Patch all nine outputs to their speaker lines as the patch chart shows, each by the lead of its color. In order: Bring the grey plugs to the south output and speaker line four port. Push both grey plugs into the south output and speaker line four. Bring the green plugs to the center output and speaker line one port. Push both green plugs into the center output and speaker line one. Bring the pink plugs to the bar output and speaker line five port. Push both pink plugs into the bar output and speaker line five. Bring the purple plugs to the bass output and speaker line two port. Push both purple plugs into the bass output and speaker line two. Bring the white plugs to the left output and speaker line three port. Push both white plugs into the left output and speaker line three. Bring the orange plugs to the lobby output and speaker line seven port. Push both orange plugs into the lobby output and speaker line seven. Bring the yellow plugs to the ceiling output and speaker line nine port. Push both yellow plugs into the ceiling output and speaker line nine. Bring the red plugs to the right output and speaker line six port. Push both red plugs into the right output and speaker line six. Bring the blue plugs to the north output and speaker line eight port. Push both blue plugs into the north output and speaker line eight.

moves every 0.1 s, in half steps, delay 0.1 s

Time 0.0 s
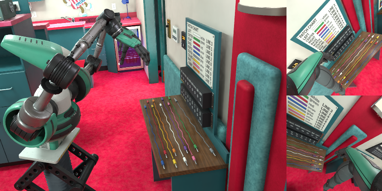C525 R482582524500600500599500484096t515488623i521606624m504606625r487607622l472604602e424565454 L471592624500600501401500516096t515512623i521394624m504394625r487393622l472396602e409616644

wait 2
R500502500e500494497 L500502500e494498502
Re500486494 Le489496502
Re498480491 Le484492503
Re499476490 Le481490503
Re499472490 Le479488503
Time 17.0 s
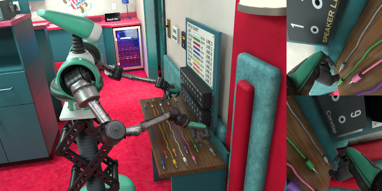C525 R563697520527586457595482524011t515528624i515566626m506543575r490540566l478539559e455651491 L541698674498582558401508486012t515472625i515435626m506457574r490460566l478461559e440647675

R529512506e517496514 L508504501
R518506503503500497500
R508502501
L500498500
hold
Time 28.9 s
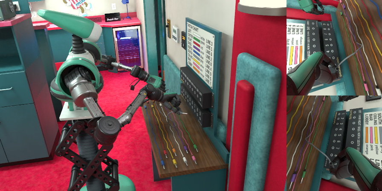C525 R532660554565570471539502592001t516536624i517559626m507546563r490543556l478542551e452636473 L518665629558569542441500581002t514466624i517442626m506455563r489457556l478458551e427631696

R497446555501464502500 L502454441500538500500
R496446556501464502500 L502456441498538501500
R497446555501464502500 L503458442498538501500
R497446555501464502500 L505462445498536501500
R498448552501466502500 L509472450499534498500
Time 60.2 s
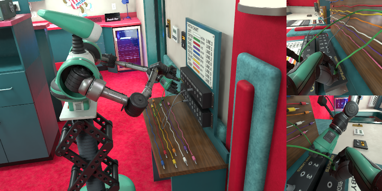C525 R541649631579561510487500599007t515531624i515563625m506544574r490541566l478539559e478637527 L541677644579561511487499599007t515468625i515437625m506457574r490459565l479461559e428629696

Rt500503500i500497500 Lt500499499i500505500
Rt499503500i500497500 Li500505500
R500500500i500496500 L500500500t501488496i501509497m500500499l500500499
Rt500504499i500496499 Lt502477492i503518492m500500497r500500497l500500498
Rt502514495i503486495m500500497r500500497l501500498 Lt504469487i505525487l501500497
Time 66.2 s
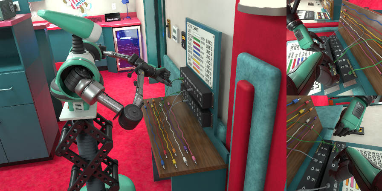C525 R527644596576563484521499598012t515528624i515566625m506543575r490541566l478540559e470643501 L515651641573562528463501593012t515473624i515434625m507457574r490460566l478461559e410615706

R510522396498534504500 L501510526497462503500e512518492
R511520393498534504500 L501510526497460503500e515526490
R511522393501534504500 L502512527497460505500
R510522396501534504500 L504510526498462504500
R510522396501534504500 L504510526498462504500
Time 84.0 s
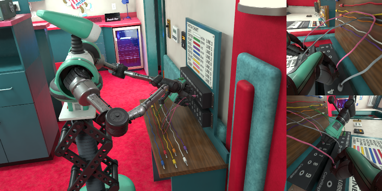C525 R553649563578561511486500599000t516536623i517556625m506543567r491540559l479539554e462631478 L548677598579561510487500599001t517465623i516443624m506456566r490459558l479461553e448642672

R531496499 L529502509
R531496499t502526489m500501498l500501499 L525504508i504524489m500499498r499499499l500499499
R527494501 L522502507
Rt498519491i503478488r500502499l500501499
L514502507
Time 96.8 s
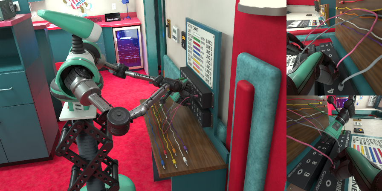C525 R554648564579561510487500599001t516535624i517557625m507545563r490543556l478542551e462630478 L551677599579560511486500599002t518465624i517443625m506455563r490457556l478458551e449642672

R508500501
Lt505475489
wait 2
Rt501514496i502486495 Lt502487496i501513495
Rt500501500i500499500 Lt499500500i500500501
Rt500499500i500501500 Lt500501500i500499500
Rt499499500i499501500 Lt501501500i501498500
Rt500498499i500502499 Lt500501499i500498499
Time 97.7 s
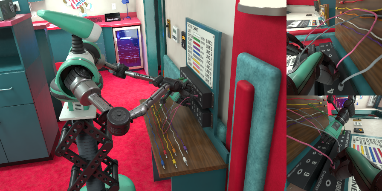C525 R555648564579561510487500599004t517533624i517559626m507545563r490543556l478542551e463630478 L551677599579560511486500599005t518467624i517441625m506455563r490457556l478458551e449642672

Rt500498499i500502499 L503500500t500502500i500498500
Rt499494500i499507500m500499504r500498504l500499501 Lt500504500i500497500
Rt499496501r500499503l501497503 Lm500500502r500501501l500501501
Rm500500506r500498507l501498505 Lt499503500i499497500m500499504r500501502l500500503
R500500500i499501500m500500504l500499503 Lt498501500i499497500m500500506r500502506l500501504
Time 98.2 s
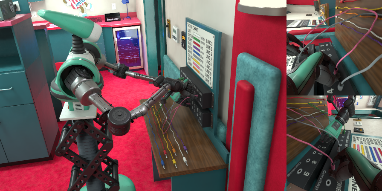C525 R555648564579561510487500599012t516528624i516566626m507544567r490541560l479539554e463630478 L551677599579560511486500599011t518471624i517437625m506455565r490458557l478459552e449642672

Rt499500500r500500504l500500502 Li499498500m500501505r500501504l501503504
Rm500500502r500500502l500500502 Li499499500m500501503r500501506l501502505
R497498500m500500502r500500502 L497496500m500500502r500501505
R494492500 L494492500m500500502
R485484497m499500502r500500502l500500502 L487484498m500500502r500500502l500500502
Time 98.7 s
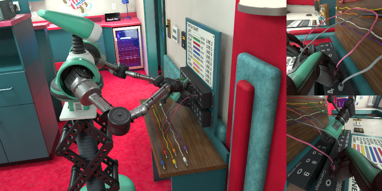C525 R555648564579561510487500599012t515528624i515566626m507544571r490541565l478539557e463630478 L551676599579561511486500599012t516472624i515435625m507456570r490460565l478461558e448642672

R473476497m499500502 L478474496m500500502r500500501
R456472495m500500502 L464460494m500500502
R438468493m500500502 L448448495
R429470488500504500500m500500502 L434438494m500500502l501500500
R429480482501510502500 L423432490
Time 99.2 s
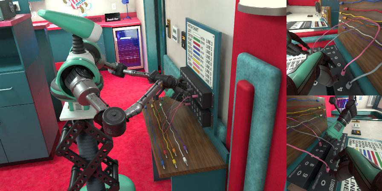C525 R542640562579561509488500599012t515528624i515566626m506543574r490541566l478539559e457626470 L539665597579560511486500599012t516472624i515435625m507456573r490460566l478461560e444642677

R444494477501516504500 L423432493m500501501
R464506473501524504500 L426438500500496500500
R482516470501530504500 L439452515500490503500
R494522468501536504500 L455470534498482504500
R498522467501538504500 L472486550498474504500i500499500e474492525
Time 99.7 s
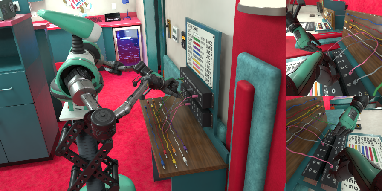C525 R533643553577563491512499599012t515528624i515566626m506543574r490541566l478539559e449625465 L522651600578561516479500598011t516472624i515435625m507457574r490460566l479461560e438640684

R498522467501538504500 L485500566498466504500
R498524467501538504500 L493506575498464504500
R500526466501538504500 L494510576498462504500
R500524466500538503500 L496510578498462504500
R500524466500538503500 L497510576498462504500
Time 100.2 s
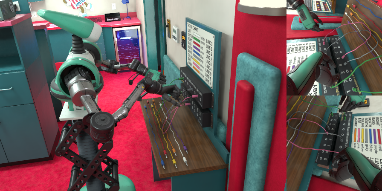C525 R533649543567566467546499589012t515528624i515566626m506543574r490541566l478539559e447629466 L519652620566564538449502586012t516472624i515434625m507457574r490460566l479461560e430639690

R500524466501538504500 L497510576498462504500
R501524467501538504500 L497510579498462504500
R501528467501538504500 L497510579498462504500
R499536469500538503500 L496512578498462504500
R496550471500538503500 L496512578500462503500
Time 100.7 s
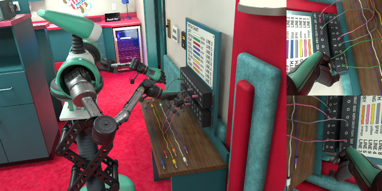C525 R532657533549569447574500568012t515528624i515566626m506543574r490541566l478539559e448636471 L517655641548567556423501564012t516472624i515434625m507457574r490460566l479461560e424637693

R493564477500536503500e502530524 L497514579500462503500
R493578480498538501500 L496522578498464504500
R493588485500538500500 L492536576498464504500
R495592491500536500500 L489550576498466501500
R500588494498532501500 L485564574500466500500e475498508
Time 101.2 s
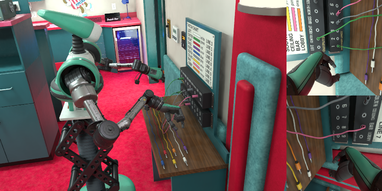C525 R530678528527570434592501538012t515528624i515566626m506543574r490541566l478539559e448647479 L514663663525569567406500535012t516472624i515434625m507457574r490460566l479461560e418636696

R513580500500528500500 L483574573503468500500
R524572506499526498500 L482580571501468502500
R530560511499522498500 L487578564500470500500
R533550514500516500500 L496574554500472500500
R529536512500510500500 L509570537500474500500
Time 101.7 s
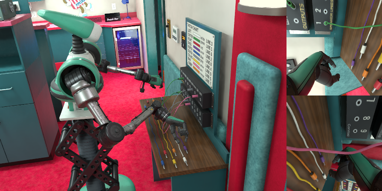C525 R535696529511569429599501516012t515528624i515566626m506543574r490541566l478539559e451655494 L510683681505569572400500507012t516472624i515434625m507457574r490460566l479461560e414639695

R521524509500506500500 L523566520500476500500
R511514504502504499500 L532556507502480499500
L536548498502484499500
R500500500500500500500 L530536495500490500500
L522524494500494500500
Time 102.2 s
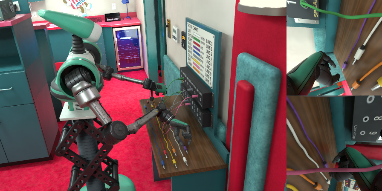C525 R538700530509570429599501513012t515528624i515566626m506543574r490541566l478539559e453656498 L517698684492569572401500489012t516472624i515434625m507457574r490460566l479461560e422649684

L512512495500496500500
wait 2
L500498500
hold
R502502499500498500500 L503502500
R503510500500496500500 L506508500500502500500
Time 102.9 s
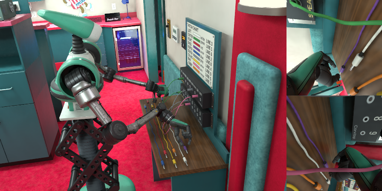C525 R538700530509570429599501513012t515528624i515566626m506543574r490541566l478539559e453656498 L518699683491569572401500487012t516472624i515434625m507457574r490460566l479461560e424651682

R503516500500494500500 L506514500
R501520502 L506520500500502500500
R500520500500498500500 L503522500
R501520502 L501520502
R500516500e502498499 L498516501
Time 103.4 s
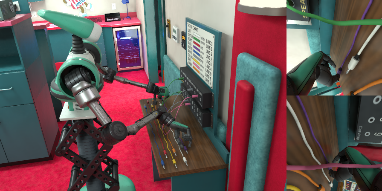C525 R538705530511569429599501516012t515528624i515566626m506543574r490541566l478539559e452657498 L520704684491569572401500488012t516472624i515434625m507457574r490460566l479461560e424652681

R494510500 L496510498
R496504498 L496506498
R496504498 L494506500t500499500i500502500
R496504498 L494506500500500500500t501495499i501507499m500500498r500500498l500500498
Lt501491498i502511497m500500497r500500497
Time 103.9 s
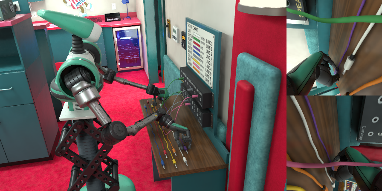C525 R538706530511569429599501516012t514528624i515567626m506543574r490541566l478539559e452657498 L519706684492569572401501488011t515471624i515433625m507457574r490460566l479461560e424652681

Rt501500500i500498499 Lm500500497l501500497
Rt501502500i501495499 Lt501493499i501509498m500500497r500500497l501499497
Rt501504500i501494500 Lt501493498i501509498m500500497r500500497
Lm500500497l500500498
Rt501504500i501495500 Lt502491498i502510497m500500497r500500497l500500498
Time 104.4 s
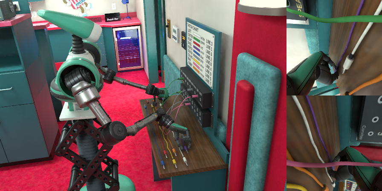C525 R537706530511569429599501516009t515530624i515565626m506544574r490541566l478539559e452657497 L519706684492569572401501488001t515464623i516440624m507457569r490460561l479460555e424652681

Rt500504500i501493499 Li502511497m500500497l500500498
Rt500504500i501492499 Lm500500497r500499497l500499498
R500504500501500502500t500504500 Lt501491497m500500497l500499498
Rt500504500i501493500 Lt501490497i502512496m500499498r500499498
Rt501503499i501495498 Lm500499498r500499498
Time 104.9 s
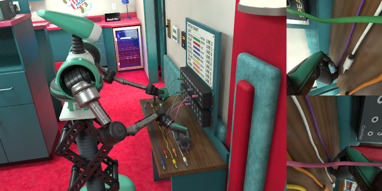C525 R538706530512570429599500516003t515534625i515561626m506544574r490541566l478539559e452657497 L519706683492569572401501488001t515464623i516440625m507457564r490459558l478459552e424652681

R497506500t501508497i502490496m500500498r500500498l501500499 Ll500499499
Rt502513495i503485494m500500497r500500497l501501497
Rt502513495i503484494 Lm499499499r499498499
Rm500500497r500500497
R498500501m500500497r500500497l500500498 L498500501
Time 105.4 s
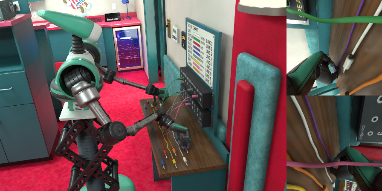C525 R538706530512570429599500516000t515536624i516560626m506544572r490541563l479540556e452657497 L519706683492569572401501488001t515464623i516440625m507455563r490458556l478458551e424652681

R498494501m500500497l500500498 L498494501
R498484501m500500497r500500497l500500498 L498484501
R500472500t500508498i501490497m500500497l500501498 L497472500t501494498i501507498e500486513
R499462498t500505499i500494498m500500497r500500497l500501498 L499462498t501497499i500504499m500500501
R500458500m500500497r500501498l500501498 L500458500m500501502r500500501
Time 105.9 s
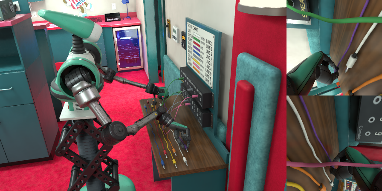C525 R537702530511570429599501517001t515535624i516559625m506544567r490541559l479541553e452656496 L519702684492569572401501488002t515464623i516440625m506455562r490457556l478458551e424650683

R500472500 L500472500l501500501
R502488499 Lr500501502
L501498502
hold
hold
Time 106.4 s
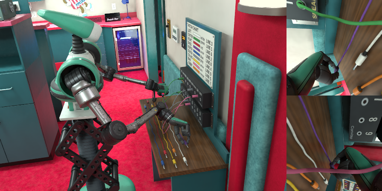C525 R538697530511570429599501516002t515534624i516559625m506544565r490542558l478541552e453655495 L519697684492569572401500488002t515465623i516440625m506456564r490458558l479458552e424649684

hold
hold
hold
hold
R489498499500498500500 L487498498500502500500
R473498497500496500500 L473498497500504500500
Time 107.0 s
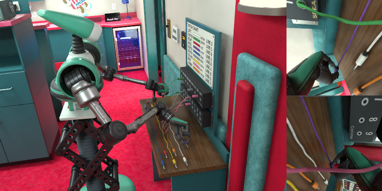C525 R537697530511570429599501517002t515534624i516559625m506544565r490542558l478541552e452655495 L518697683492569572401500489002t515465623i516440625m506456564r490458558l479458552e423649684

R451494492500492500500 L452494494500506500500
R431492491500490500500 L434492491500510500500
R414490489500488500500t501507498l500500501 L416490491500512500500t500496499i501505499m500500501
R403490489500486500500t501509498i501492498r499501499e452480438 L406490489500512500500t500494498i501507498r500500499
R404488490498484501500t502510497i502491497m500501499l500500499e455472439 L406488486500514500500t500493498i502508498m500499500r500499499
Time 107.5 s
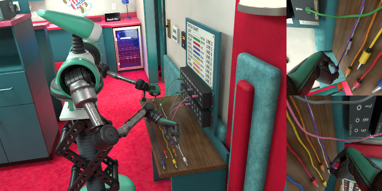C525 R518695528519570431596500527002t515535624i516559625m506544565r490542558l478541552e441653482 L500695681500569572400501498002t515465623i516440625m506456564r490458558l479458552e409642694

R414486492498484501500t502511496i502489496e460468445 L412486481501516502500t500491498i501509497m500499499l500500499
R436478502498480501500t502512496i502487496m500501498r500501499 L434482470501518502500t500490497i501511496r500499499
R462470511500474500500t501513495i502486495r500501499 L461474457500522500500t500489497i501512496m500500499
R490462522500468500500 L493466443498528501500t501489496
R511456531498464501500 L516458430500534503500t501488496i502512496r500500499
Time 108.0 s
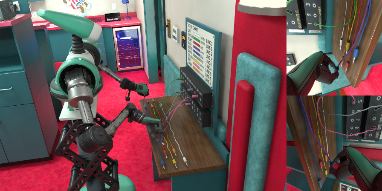C525 R505688530534570437588500548001t515535624i516559625m506545563r490543556l478541551e435644470 L486689671514569571402501519002t515464624i516441625m506455563r490457556l478458551e400631701

R522450534498464501500t501509497i501491497 L533454422501536502500t501490497i502510497
R524448534501462502500t501511497i501490497 L539452419500536500500t501492497i502509497e528516492
R524444534503462500500t502512496i502488496 L540452421499536498500t501490497i502510497
R524438534500462500500t502514495i502487495 L538450425498538501500t501489496i501512496
R522426534500462500500t502513496 L536450435498538501500t501488496i501512496
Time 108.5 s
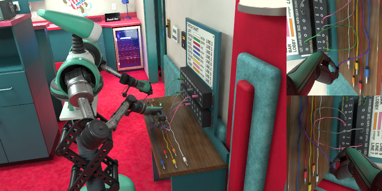C525 R512674540553569452566501575001t515535624i516559625m506545563r490543556l478541551e439635466 L497676649536569563414499550002t515464623i516441625m506455563r490457556l478458551e407635698

R522414534500462500500i502486495 L538448446499538498500
R519404534503464500500 L538448459499538498500
R519400537503464500500 L538448467498538501500
R519408544501464502500 L537448473498538501500
R521422555501466502500 L537448476498538501500
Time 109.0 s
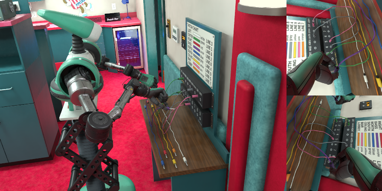C525 R517650551566570473537501593002t516535624i516559625m506545563r490543556l478541551e446626464 L507663637555569547436499577001t515464623i516441625m506455563r490457556l478458551e414631699

R523444573501466502500 L539448477498538501500
R525462587501468502500 L540448479498538501500
R524478598500468503500 L540448479497538503500
R526484604500468503500 L540448476496536501500
R525486605501470502500 L540450476497536500500
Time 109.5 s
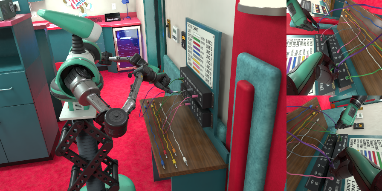C525 R524640575570571494508501600002t516535624i516558625m506545563r490543556l478541551e464631480 L518649630566571525466499594001t515464623i516441625m506455563r490457556l478458551e422625700

R522488599503472503500 L543454479498534501500
R518490582501474502500 L547466484498530501500
R515492564501480502500 L549484489500522500500
R510496536501488502500 L549508495500514500500
R504498517 L544526499
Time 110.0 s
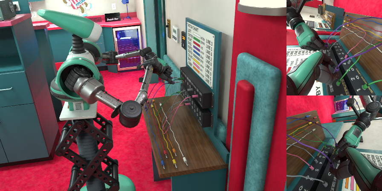C525 R529637596568573508487501599002t516535624i516558625m506545563r490543556l478541551e474631495 L531643626569572508489499599001t515464623i516441625m506455563r490457556l478458551e434625695

R502500506502498499500t501512496i502489496 L534542502499502498500
Rt500507498i501493498 L521552503t502489497i502511497
Rt500506498i501495498m500500501 L510560502t502490497i501509497
R500500503r500499501l501500501 L507562502t501495499i501506498
R505506512i501494498m500499502 L503562503i501506498m500500501r500500501
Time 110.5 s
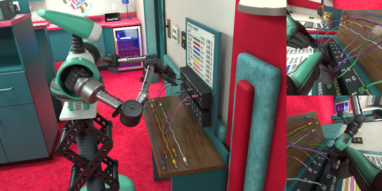C525 R529637597568572509487500599002t515535624i516559625m506545563r490543556l478541551e474632496 L537657626570572507490500599002t515464624i516440625m506455563r490457556l478458551e435631692

R511512522 L501558504l500500501
R517520532 L498552507m500500502
R521524540 L498544510r500500501
R524526537i501493498l500500501 L497536515
R528524529t501508498i501491498 L497532518
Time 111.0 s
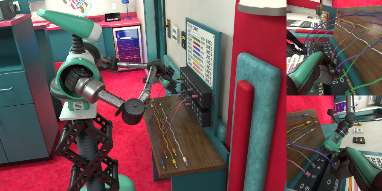C525 R534643605568573509487501599002t515535624i516560625m506544565r490542557l479541552e477633504 L537670628570571507490500599002t515465624i516441625m506455565r490457557l478458552e432634692

R526522517t501509497i501490497m500500499r500501499l500500499 L499526517
R521518509t501508498i501491498 L499522514
R514512504t501506498i501493498m500501499 L496516511
R510506502i501494498 L498510507
Rm500500501r500499501l500500501
